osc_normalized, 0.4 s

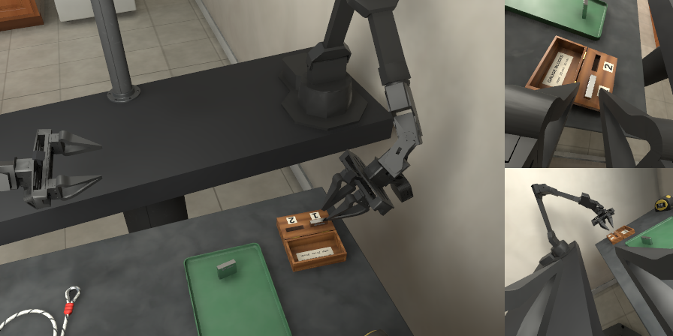R 254 -101 180, 17 98 -10, 95 -19 -27, 66. L 424 300 56, -7 -70 -71, -100 7 3, 25. Camera 1028 -60 766, -72 24 -65, 35 94 -4

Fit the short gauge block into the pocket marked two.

[0.000, 0.000, 0.000, 0.000, 0.000, 0.000, -1.00, -0.009, -0.056, -0.116, 0.000, -0.038, -0.100, 0.47]
